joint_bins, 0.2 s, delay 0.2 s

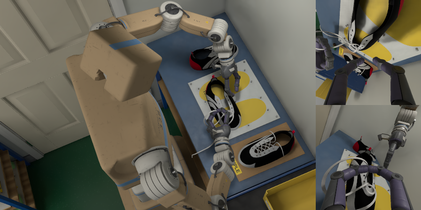R joints 25 26 -74 76 -2 25 85, 362 20 115, 32 94 -11, 80 -20 57, 0, tips 0 -7 130, 0 4 131. L joints 71 15 -93 56 -52 16 -13, 465 68 114, -1 -56 -83, 79 50 -34, 19, tips 0 19 146, 0 -17 147. Torso joints 620. Base. Camera 51 -580 1660, 5 43 -90, 92 -37 -12

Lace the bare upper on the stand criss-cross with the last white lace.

129 124 128 119 128 133 128 0 128 128 128 128 128 128 128 128 128 128 128 128 128 39 128 128 128 128 128 128 128 128 128 128
